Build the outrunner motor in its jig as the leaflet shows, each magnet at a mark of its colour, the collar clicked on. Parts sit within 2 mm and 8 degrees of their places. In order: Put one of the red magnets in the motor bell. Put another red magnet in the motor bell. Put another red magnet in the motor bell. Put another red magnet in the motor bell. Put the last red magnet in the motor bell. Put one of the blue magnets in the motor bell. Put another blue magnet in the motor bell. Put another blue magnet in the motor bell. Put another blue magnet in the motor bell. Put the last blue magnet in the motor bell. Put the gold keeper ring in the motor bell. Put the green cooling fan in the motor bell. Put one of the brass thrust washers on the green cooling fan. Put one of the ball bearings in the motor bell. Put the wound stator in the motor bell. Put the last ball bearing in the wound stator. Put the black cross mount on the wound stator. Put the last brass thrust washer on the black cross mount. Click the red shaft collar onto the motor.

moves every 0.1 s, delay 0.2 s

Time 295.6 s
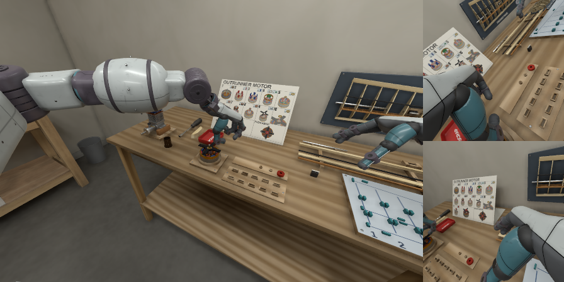C533 R606564342435574515523500597119t521486652i530630654m506630654e654511196 L521581375502600499415501447021t524471633i525413635m509446592e385524337 E529532

L550501482e545493517
L551501482e547490515
L551501482501500500500e548490513
L549504483e547494511
L542514485e542501509
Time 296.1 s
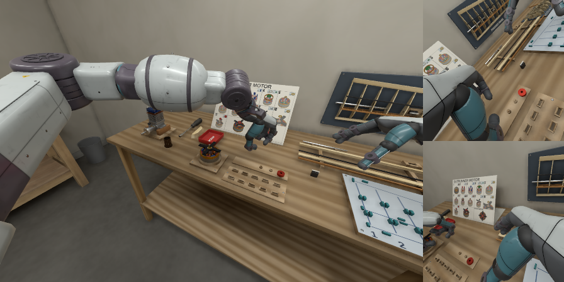C533 R606564342435574515523500597119t521486652i530630654m506630655e654511196 L549581366502600500416502446021t524471633i525413635m509446592e410520348 E529532

L533526489
L519536494501500499500
L507539497
L501534499e503517503
L499524500e503508501
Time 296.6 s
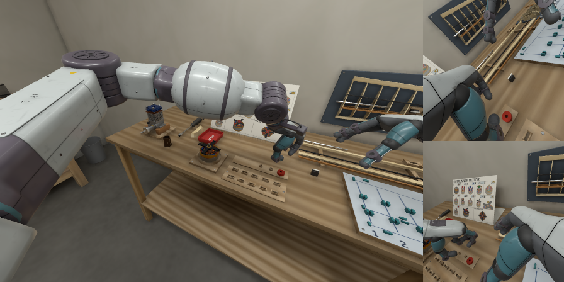C533 R605563342435574515523500597119t521486652i530630654m506630654e654510195 L569589359501600501416502446021t524471633i525413635m509446592e431520352 E529532

L499512500e500503500
Le500504501
hold
hold
hold
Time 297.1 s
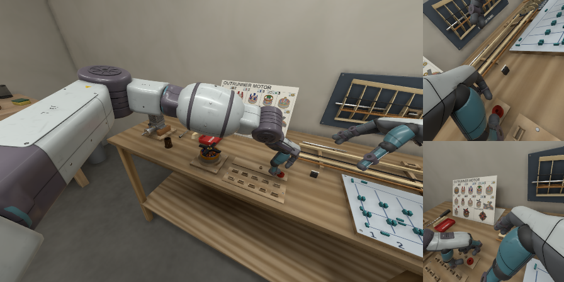C533 R606564343435574516523500597119t521486652i530630654m506630654e654511196 L570602359502600502416503446021t524471633i525413635m509446592e432527354 E529532

hold
hold
L500500500
hold
hold
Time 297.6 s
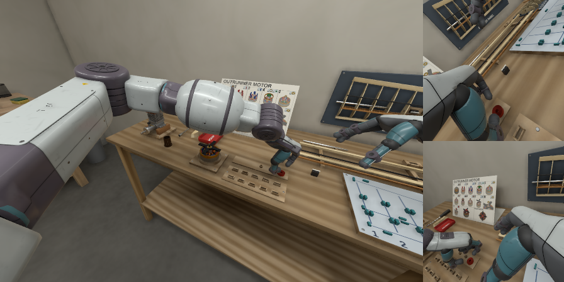C533 R606563342435574515523500597119t521486652i530630654m506630655e654511196 L569601359502600502416503446021t524471633i525413635m509446592e432526353 E529532

hold
L499505500
L499511500
L499513500
L500511500
L500506500
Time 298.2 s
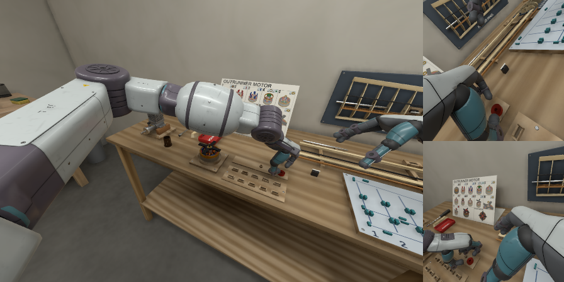C533 R606563342435574515523500597119t521486652i530630654m506630654e654511196 L569603359502600501416503446021t524471633i525413635m509446592e432527354 E529532

hold
hold
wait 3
L500500501
hold
hold
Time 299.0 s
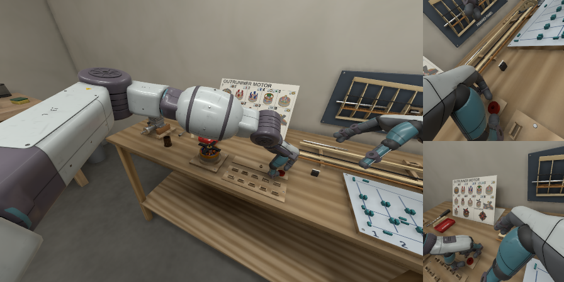C533 R606563342435574515523500597119t521486652i530630654m506630654e654511195 L569606359502600501416503446021t524471633i525413635m509446592e432529354 E529532

hold
Lt500496500i500504500
Lt501495500i501505500
Li501505500
Lt500497500i501505500
Li501505500
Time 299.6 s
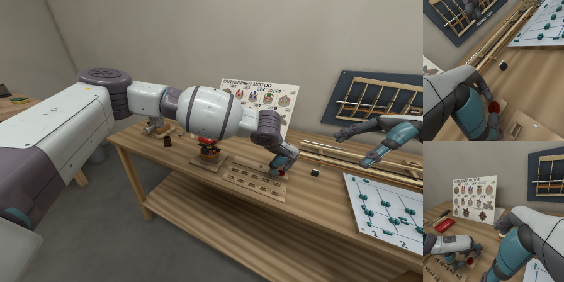C533 R606563342435574515523500597119t521486652i530630654m506630654e654511195 L569606359502600501416503446015t524467633i526417635m509446592e432529354 E529532

Li500505500
Lt500498500i500505500
Lt500497500i500505500
Lt500499500i500502500
Lt500497498i500503498
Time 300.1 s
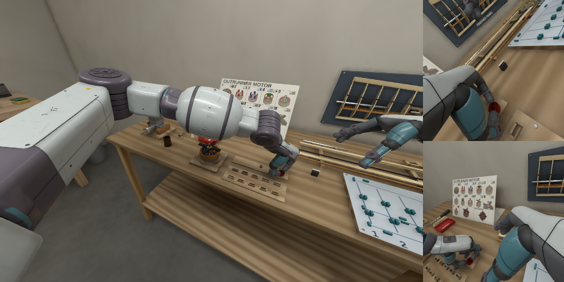C533 R606563342435574515523500597119t521486652i530630654m506630654e654511195 L569605359502600501416503446009t524465634i526424636m509446592e432529354 E529532

Lt501494496i501506496m500500497
Lt501492496i501508496m500501496
hold
Lt501490496i502510496m500500496
Lm500500496
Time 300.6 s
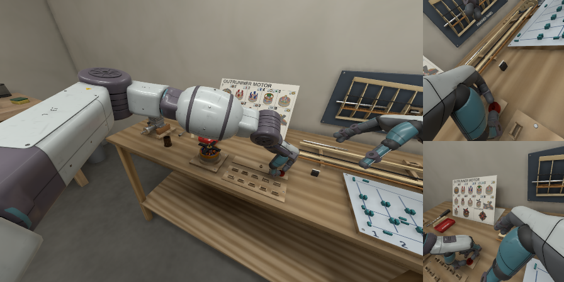C533 R606563342435574515523500597119t521486652i530630654m506630654e654511195 L569605359502600501416503446008t524464633i526424635m509447589e432529354 E529532

L500499500m500500496
L500498500i502510495m500500496
L501497500
L501493500m500500496
L500485500e499490499
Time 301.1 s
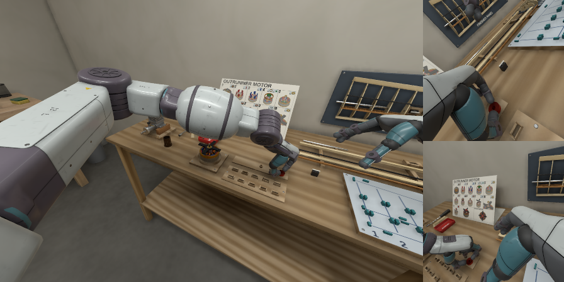C533 R606563342435574515523500597119t521486652i530630654m506630655e654511195 L569605359502600501416503446008t524464634i527424636m509447583e432529354 E529532

Re500500500 L499473500e498483498
Re500497499 L499461500m500498498e496479496
Re500497500 L493454503e490477495
L480461506e478484494
L469469511e467489492
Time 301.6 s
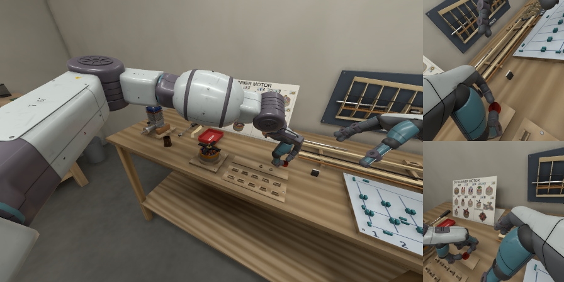C533 R606563342435574515523500597119t521486652i530630654m506630654e654510195 L569591359503600502416503446009t524464634i527424636m509446579e431522353 E529532

L459482515e458495490
L452496517e453505489
L451496517e454506487
L451500516499501501500e455509486
L451500516e456509484
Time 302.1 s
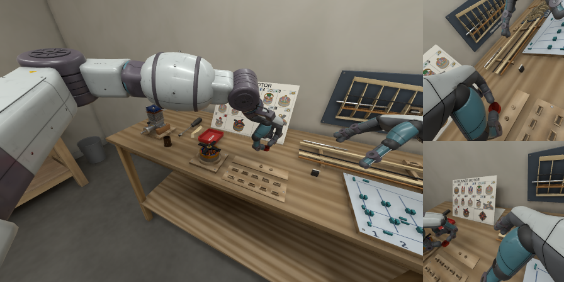C533 R606563342435574516523500597119t521486652i530630654m506630654e654511195 L548580366503600502416503446009t524464634i527424636m509445579e412518348 E529532

L452500517e456509482
L452500517e460508481
L451501517e462510480
L451500517e461510478
L453501516e467509479
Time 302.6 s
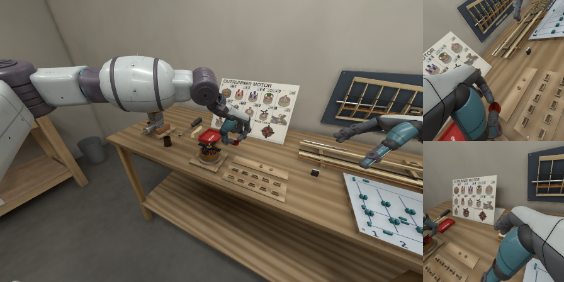C533 R606563342435574515523500597119t521486652i530630654m506630654e654511195 L522580375502600501415503447009t524464634i527424636m509445579e388523339 E529532

L459500514
L469504511
L482508507
L492509503
L497505501
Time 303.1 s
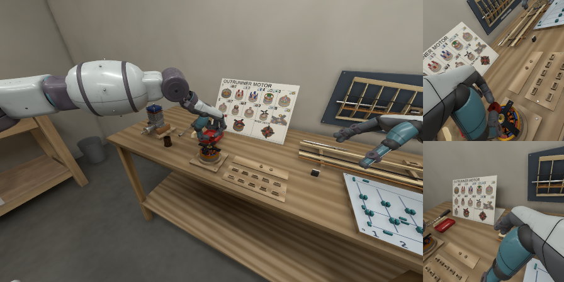C533 R606563342435574516523500597119t521486652i530630654m506630654e654511195 L500581382502600501415503447009t524464634i527424636m509445579e371528328 E529532

hold
hold
L500501501
L500503501501500499500
L500504501
L500504500
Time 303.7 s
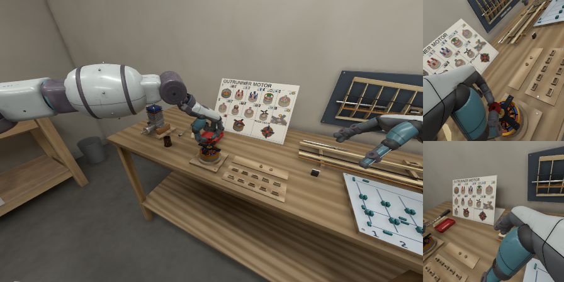C533 R606563342435574515523500597119t521486652i530630654m506630655e654511195 L499583383502600501415502447009t524464634i527424636m509445579e369530327 E529532

L500504500
L500504500
L500504500
L500504500
L500504500
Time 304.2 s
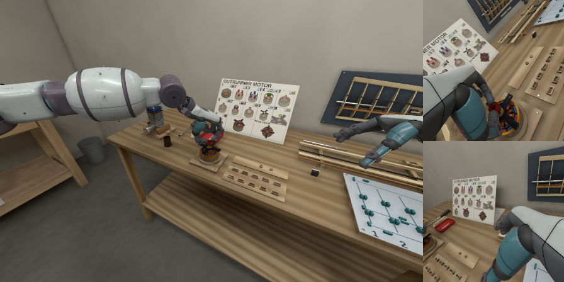C533 R606563342435574515523500597119t521486652i530630654m506630654e654511195 L499585383503600502415503447009t524464634i527424636m509445579e369531327 E529532

hold
hold
hold
L500502500t502484493i502515493m500500501
L500504500t503478490i503520489
L500506500t503477489i504521488
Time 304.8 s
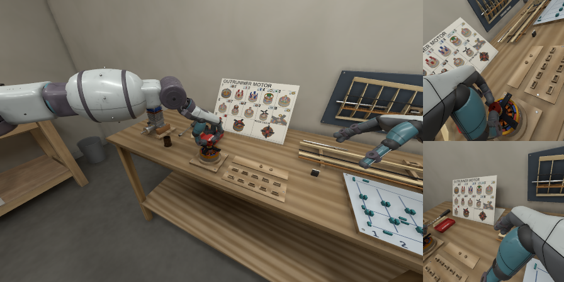C533 R606563342435574515523500597119t521486652i530630654m506630654e654511195 L499586383503600502415503447009t524464634i527425636m509445579e369531327 E529532

L500506500t503476488i502522487m500500499
L500507499i499522487
L500509500t504476488
L500512500
L499515500
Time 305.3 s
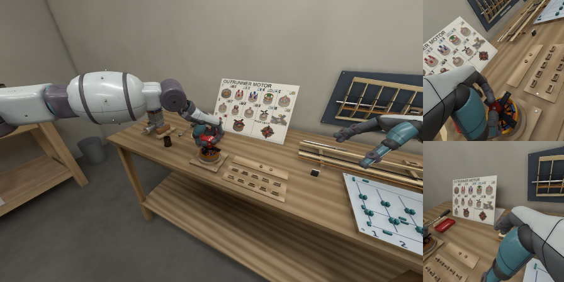C533 R606563342435574516523500597119t521486652i530630654m506630655e654511196 L499588383503600502415504447009t524464634i529425636m509445579e369532327 E529532

L499517500
L499518500
hold
hold
L500512500
L500508500e501498500
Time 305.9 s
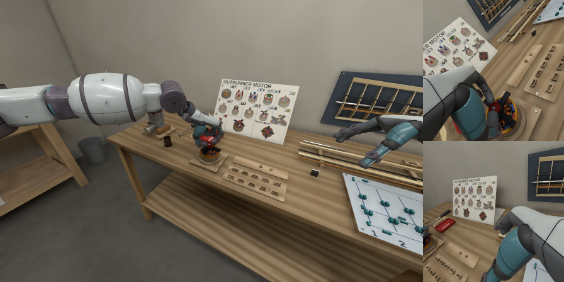C532 R606563342435574516523500597119t521486652i530630654m506630655e654511196 L499589383504600503415504447009t524464633i528424636m509445579e369532327 E529532

L500504500e502496500
L500501500
L500499500
L500498500
hold
